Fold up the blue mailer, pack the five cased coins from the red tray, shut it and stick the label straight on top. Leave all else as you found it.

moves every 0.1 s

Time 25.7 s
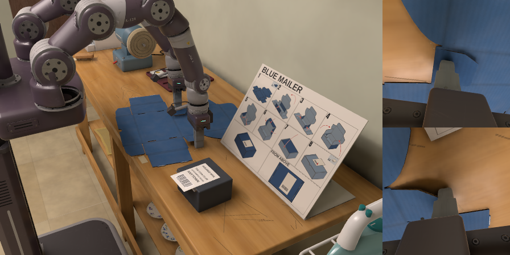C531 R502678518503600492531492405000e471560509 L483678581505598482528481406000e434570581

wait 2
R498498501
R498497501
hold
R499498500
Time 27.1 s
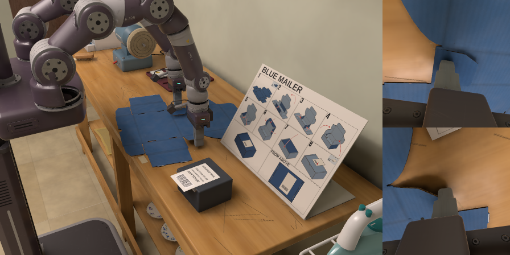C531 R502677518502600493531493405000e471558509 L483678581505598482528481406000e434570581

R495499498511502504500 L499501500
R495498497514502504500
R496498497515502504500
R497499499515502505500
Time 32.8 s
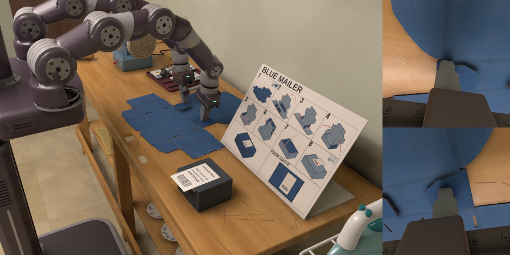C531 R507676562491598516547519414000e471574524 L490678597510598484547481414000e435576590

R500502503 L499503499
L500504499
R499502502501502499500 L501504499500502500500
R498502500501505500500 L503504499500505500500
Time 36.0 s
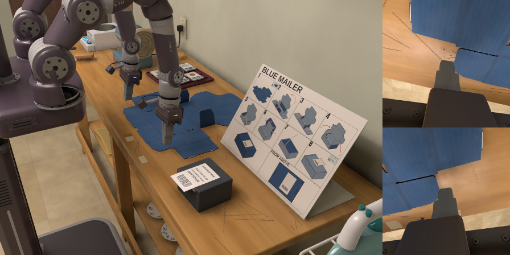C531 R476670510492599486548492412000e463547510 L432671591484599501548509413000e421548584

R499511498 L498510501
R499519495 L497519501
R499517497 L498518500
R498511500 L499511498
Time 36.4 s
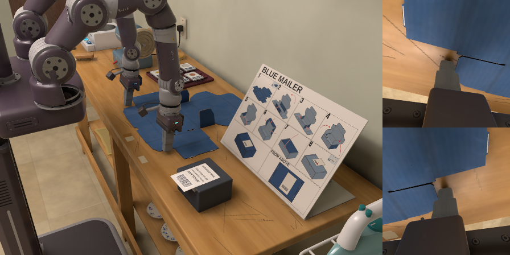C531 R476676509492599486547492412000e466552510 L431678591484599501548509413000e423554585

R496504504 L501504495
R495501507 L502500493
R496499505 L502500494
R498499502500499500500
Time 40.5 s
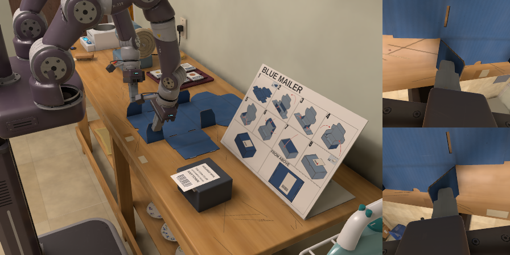C531 R465667529471593524545535418000e464548506 L442668572505592462545464418000e416550585

R491512516499500499500 L508512484502500501500
R493514512497500498500 L506514488504500502500
R495514508495500497500 L504514492506500503500
R496513505492500495500 L501513495508500504500
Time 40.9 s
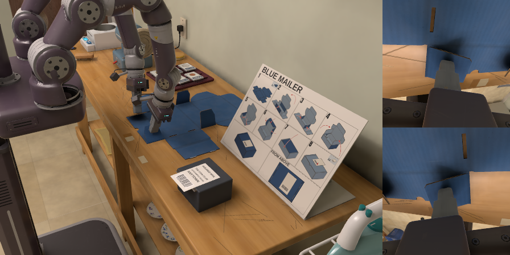C531 R462672534473594521546531417000e463552514 L444673567502594467546469416000e422554580

R498510503490500494500 L500510497510500505500
R499505501493500496500 L500505498
L500501499502500501500
hold
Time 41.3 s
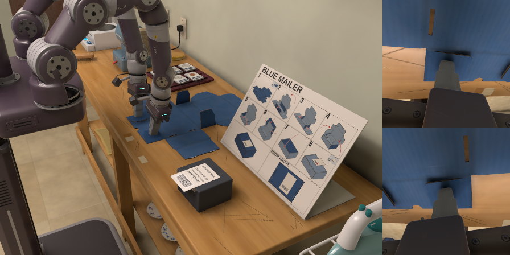C531 R461676535479597510547519414000e461553520 L445677566497597477547481414000e425555575

hold
R499479500 L499479500
R499458500 L499459500
R500449498 L498451501
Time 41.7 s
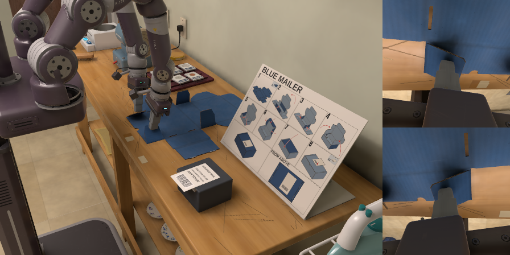C531 R462667535479597510547519414000e458545517 L445669566497597477547481414000e422547575

R504452495 L497453505501500500500
R516466486498500498500 L497466521503500500500
R529483476496500496500 L496482536505500501500
R537495471495500495500 L495495545506500502500
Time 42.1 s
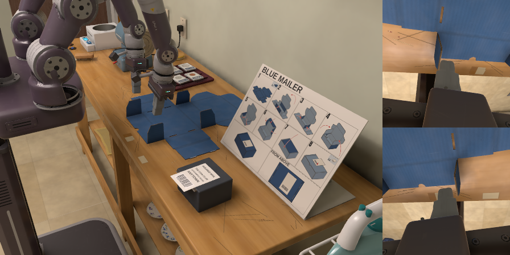C531 R466653531481598509548517414000e455534510 L444655572498598480547483413000e414536578

R538501469495500494500 L495501549508500501500
R538503467495500493500 L493503549508500501500
R537503467495500493500 L493503548508500500500
R538503467495501493500 L493503549509499500500
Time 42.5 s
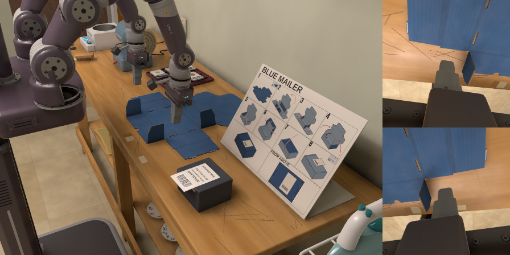C531 R484654516490599502549507413000e460536502 L442655594497599490547493412000e413537587

R538506468495501493500 L494505549509499501500
R538513473495500493500 L498513546509500501500
R535522479495500493500 L502523540509500501500
R529533489495500494500 L507533530508500500500
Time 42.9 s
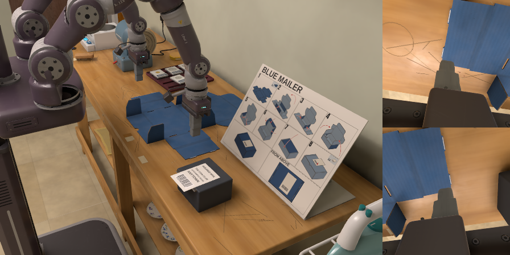C531 R500660505499600496548497412000e468543498 L442661613496600502548503412000e414543595

R522538498496500494500 L510538519507500500500
R511526501 L507526509
R503509501
L498499500
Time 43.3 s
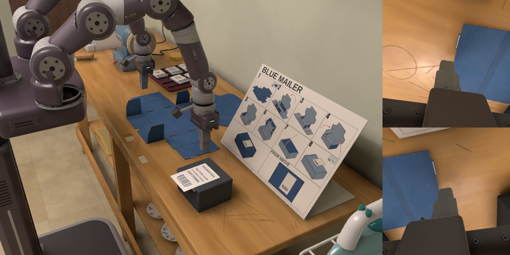C531 R507671505504600492548492412000e473552500 L445672619495600507548508413000e419552598

hold
R499501499 L499502500
R501510498 L497511502
R501519496500499500500 L495519502500499500500
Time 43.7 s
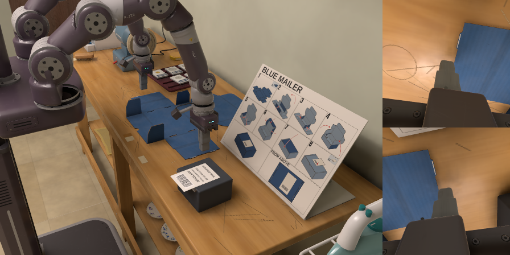C531 R507673504504600492548491413000e474554500 L444674619496600508548509413000e420554599

R500518497 L496518501
R498511500 L498511498
R496504504 L501504495
R495500507 L503500493
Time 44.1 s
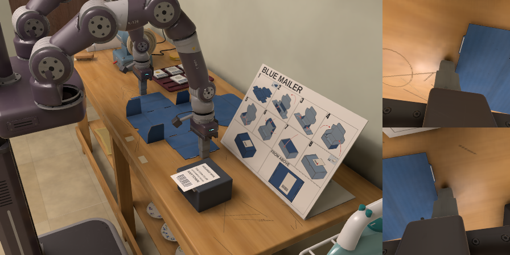C531 R506678504504600492548491413000e476558500 L444679618496600508549509413000e421558599

R497499505 L502500494
hold
R498498501 L501499497
R498496501 L500497498
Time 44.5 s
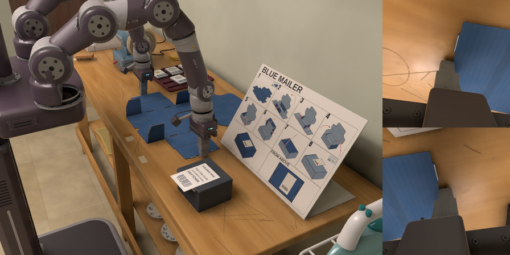C531 R506678505504600492548491413000e475558501 L444679617495600508548509413000e422558598

R498496501 L500496498
R497496501 L500495498
hold
R498498502
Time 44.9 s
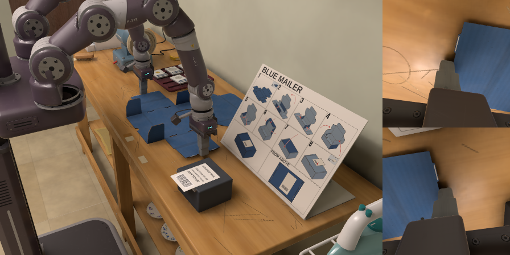C531 R506677505505600492548491413000e475557501 L444678617495600508548509413000e421557598

R498499502
hold
R497499501 L501498498
R497494502503500502500 L501494497497500498500
R496489503506500504500 L501489496494500496500
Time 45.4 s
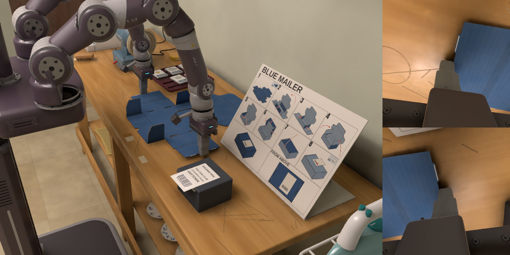C531 R506677505504600492548491413000e475556500 L444678617495600508548509413000e421556599

R495486505511500506500 L502485494489500494500
R494484506515500508500 L503483492485500492500
R492484509516500509500 L504484490484500491500
R491485512515500509500 L506484487485500491500
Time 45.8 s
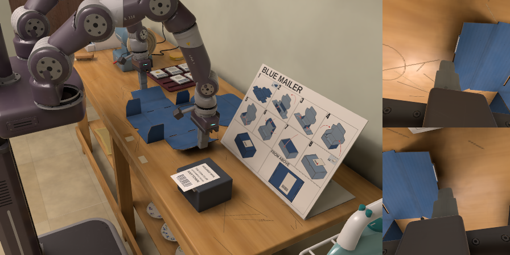C531 R505669508494599511548513413000e475552494 L445671615506599489548487413000e416551603

R490486515511500506500 L508486484489500493500
R490490514507500504500 L508490485493500496500
R496499504 L502499495
R502508492 L496508506
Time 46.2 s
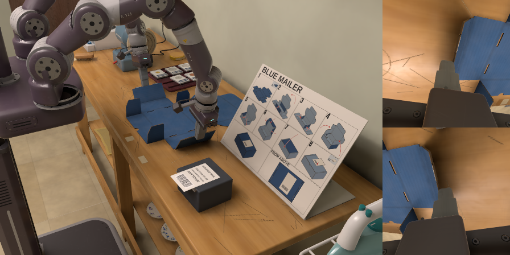C531 R502665512489597522547525415000e474550492 L448666611512597479547475415000e413549603

R506515486 L492515513
R506517486 L491517513
R503511491 L494511508
R500503496 L497503503
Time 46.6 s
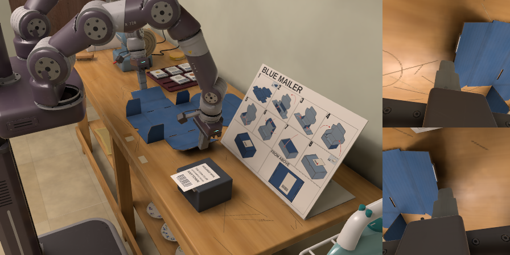C531 R505671507488597522547526416000e477556489 L445672616512597478547475415000e413554608

hold
hold
R500488497499495499500 L499485501501505499500
R500477496497489497500 L500472500502510499500
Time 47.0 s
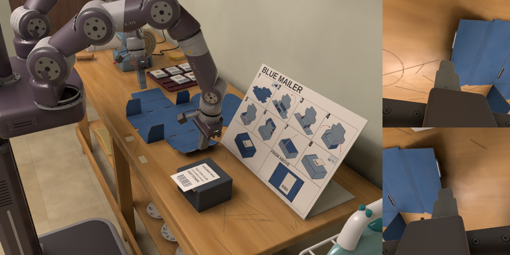C531 R505670507488597522548525416000e476555489 L445671616512597478546475415000e412553608

R496475498496485495500 L504474492502514499500
R491481501496483495500 L508484482503517500500
R488487505495483495500 L512492477503519500500
R486491508495483495500 L514496476503519499500
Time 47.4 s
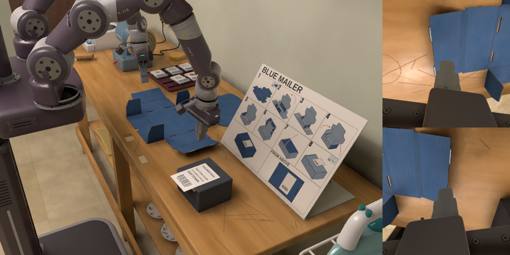C531 R502661507491599513569516430000e471546492 L448662610508598480522478405000e413547601

R483493509495482495500 L514498475503519499500
R483493509495482495540 L513497475503518499500
R482494510495483495540 L513497475503518499500
R482495510496483496540 L513497476503518498500
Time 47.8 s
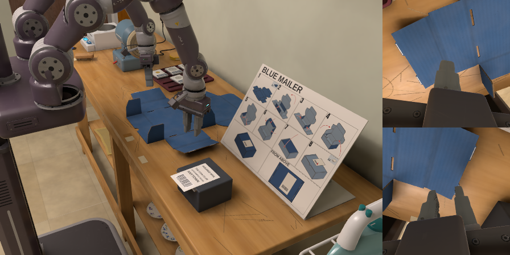C531 R495659510497600504586505449040e465540498 L454661600504598483495483402000e418546593

R482495510497482497540 L514497476503518498500
R481494510498482498540 L514498476503519499500
R480495510499482499514 L513499475503519499500
R479496510499482500500 L512500475503518499540
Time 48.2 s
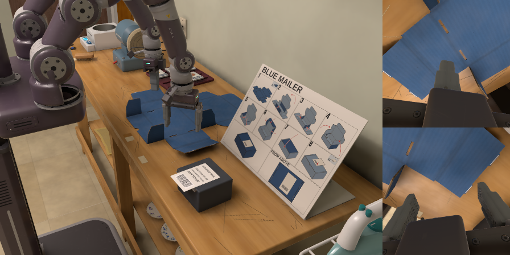C531 R488657515500600500597500474094e460537503 L460661589501599487468488406000e422546584

R479496510500481500500 L513501475503518499540
R478497510500481500500 L513502475503518499540
R478498510500481500500 L513503475503518499540
R478498510500481500500 L513503476503519498540
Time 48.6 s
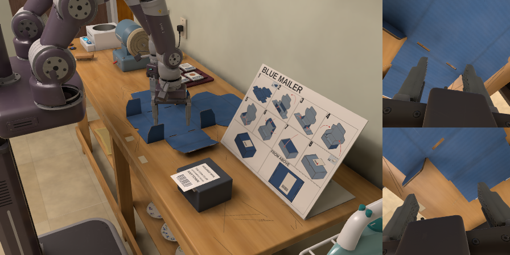C531 R479656519501600500600499502094e455534507 L466662579499600492444493418071e426549576

R479498510500482501500 L513504476503518498522
R478499510500482501500 L512506476503518498500
R478502509500482500500 L511510479503518499500
R480505509501482500500 L508517483503518499500
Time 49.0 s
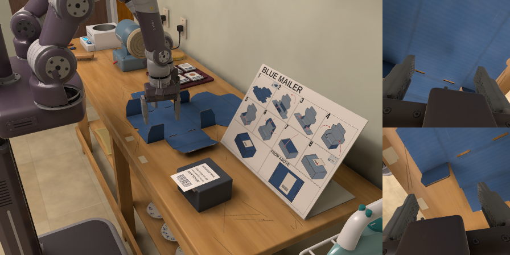C531 R470656523501600500596500529094e451533511 L472665569499600497423497436093e429553568

R483513507501483500500 L505526490503516499500
R487523505500485500500 L502531496502512498500
R493536503500491500500 L500521499501507499500
R497543501 L499507500
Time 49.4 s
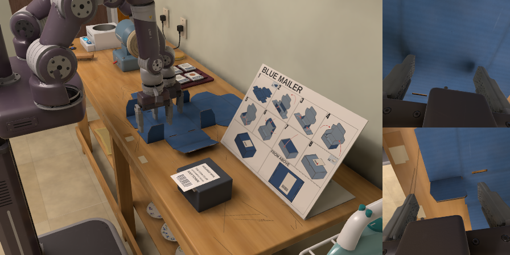C531 R465666525500600500587500549094e454541517 L473676566500600500413500451093e433562565

R499529500500500500500
R499510500 L498499500
hold
hold
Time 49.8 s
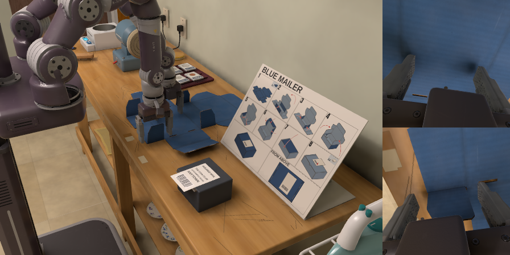C531 R465674525500600500587500549094e457548519 L473676566500600500413500452093e433562565

R499500500500501500500 L499503500
R500501501500502500500 L499508500500501500500
R500501502 L499510500500502500500
R501500502500502500500 L499509500500502499500
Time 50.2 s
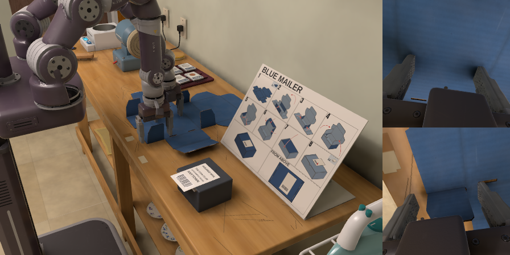C531 R465674526500600500588500547094e457548520 L473679566500600500412500453094e434564565

R505497503 L499506500
R510493505
R510490506
R509489505
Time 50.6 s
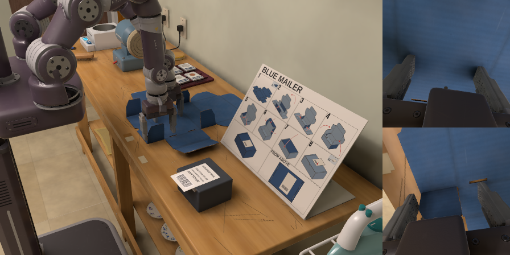C531 R468672528500600500589500546094e457547519 L473679566500600500412500453093e434564565

R508487505
R510484506
R514484507
R516485508
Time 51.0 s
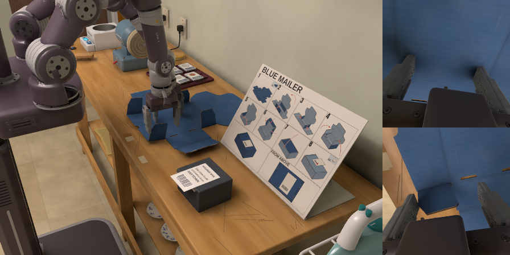C531 R472666529499600500589501546094e456543517 L473679566500600500412500453093e434564566

R517486509
R517489509
R517492509
R517495509500500499500
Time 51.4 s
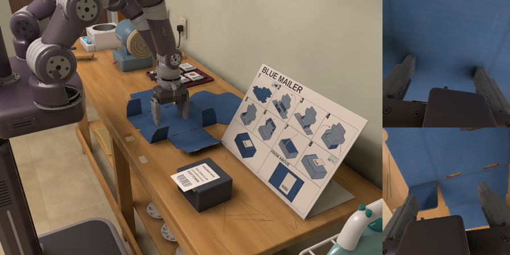C531 R478662533499600500589501546094e456541517 L474679566500600500412500453093e434564565

R518498510
R517500509
R510500505
R503499502
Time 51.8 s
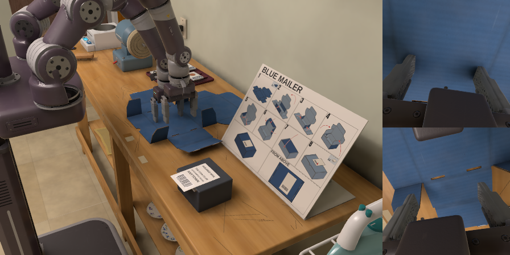C531 R486661537500600500589500546094e459543517 L474679566500600500412500453093e434564565

hold
hold
R503494501500508500460 L498508500500500500500
R506490503500516500460 L498509500499500501500
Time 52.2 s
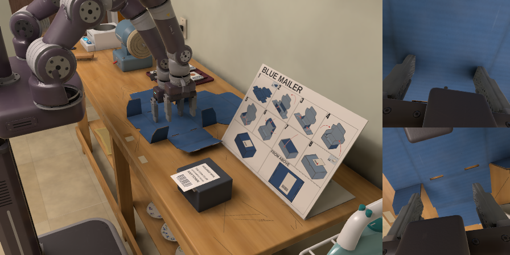C531 R486660537500600500591500542080e458543517 L474679566500600500412500453093e434564565

R509490504500519500460
R511492505500519500481
R512494506500519500500 L498509500500501501500
R512496507500518500500 L498509500500503501500
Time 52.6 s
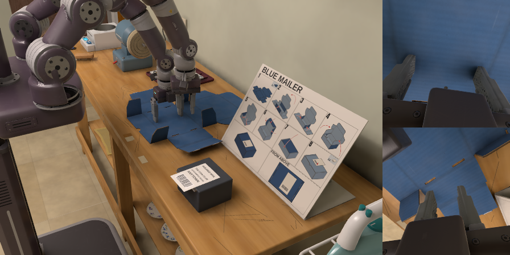C531 R491657539500600500599500512035e459543517 L474679566499600500411499453093e434565566

R512498507500519500500 L498509500499504501500
R512498508500519500500 L498510500499504501500
R512499508500519500500 L498510500499505501500
R513500508501518500500 L498510500499505501500
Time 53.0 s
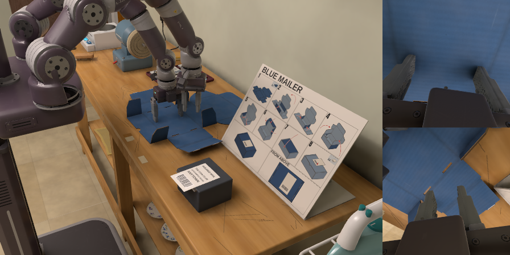C531 R496656543500600500599500483035e460545518 L474679566499600500410499456093e434565566

R513500507501518500500
R513499507500519499500 L498510499499504501500
R512500508500519500500
R512500508500519500500
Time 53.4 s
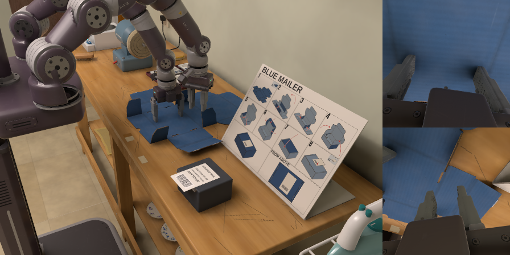C531 R501656546500600500590500456035e463548519 L474679566500600500410499457093e434565566

R512500507500519500500
R513500508500518499500
R513501508501518499500
R512501508501519500500
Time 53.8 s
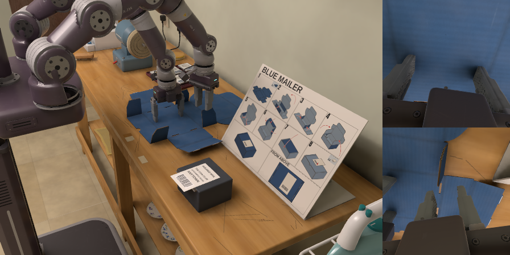C531 R507656549500600500574500433035e465552520 L474679566500600500410499457093e434565566

R512501507500519500500
R512503507500519500500
R511504508500519500500
R511504508501517499500
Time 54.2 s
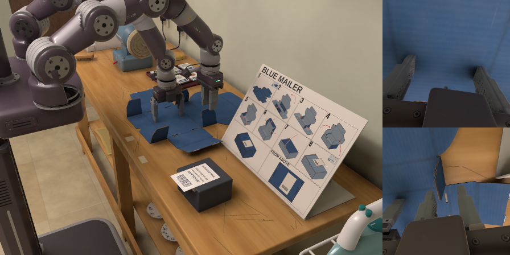C531 R512658552500600500553500415035e467558522 L474679566500600500410499457093e434565566

R506503505501511499500
hold
R500500500500500500500
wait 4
R501500500
hold
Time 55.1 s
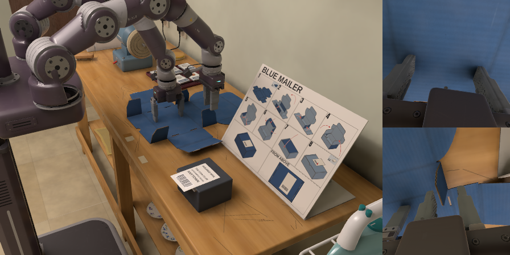C531 R513658553500600500547500412035e468559522 L474679566499600500410499457093e434565566

R501500500
hold
hold
R503502505500497500500
R506505510500495500500
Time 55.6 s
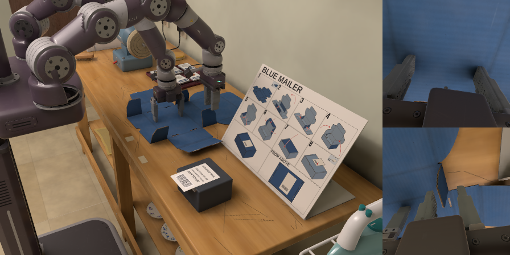C531 R514659555500600500550500413035e468561523 L474679566500600500410499457093e434565566

R505511508500496500500
R502517503
R500520500
R500518500
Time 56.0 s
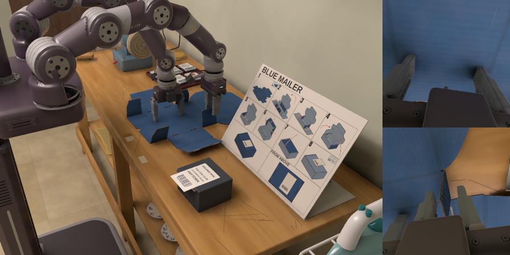C531 R515665556500600500552500414035e469567524 L474679566500600500410499457093e434565566

R500511500
hold
hold
R500500500500500500466
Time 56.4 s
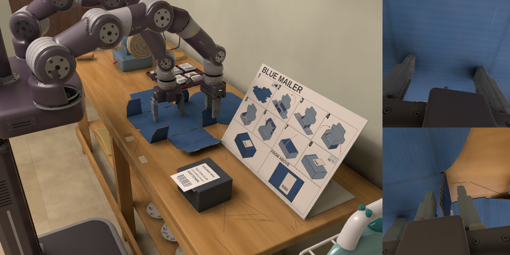C531 R515668556500600500552500414035e470569525 L474679566500600500410499457093e434565566

hold
hold
hold
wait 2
R499500500
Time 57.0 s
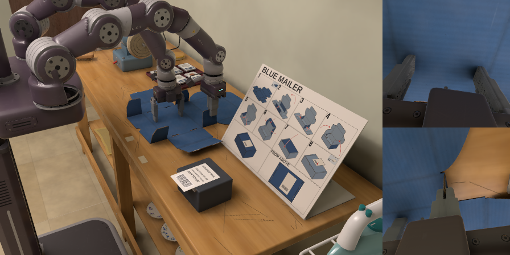C531 R515668556500600500552500414002e470569525 L474679566499600500410499457093e434565566

R497498498501500500500
R494496497501500499500
R489493494501500499500
R485491492501500500500
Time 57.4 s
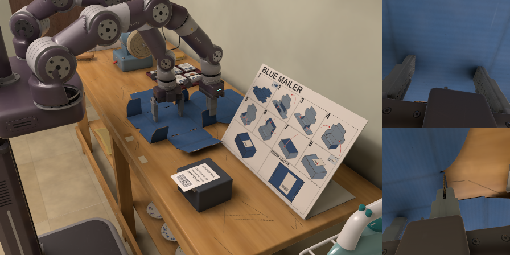C531 R514667555505600502552499414003e468564524 L474679566499600500410499457093e434564566

R481491490501500501500
R479492489501500500500
R477495489501499500500
R476498489501499501500
